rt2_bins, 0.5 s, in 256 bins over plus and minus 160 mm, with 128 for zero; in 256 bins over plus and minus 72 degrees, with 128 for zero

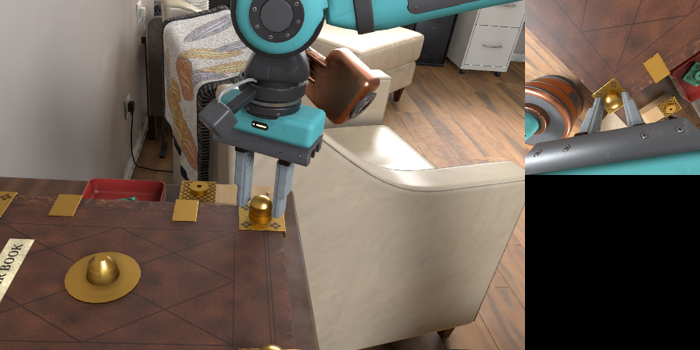R 673 -380 856, 0 0 -100, 63 -77 0, 34. Camera 912 36 1184, -42 -74 -52, -89 45 8

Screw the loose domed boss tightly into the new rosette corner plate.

0 129 128 128 128 128 228 177
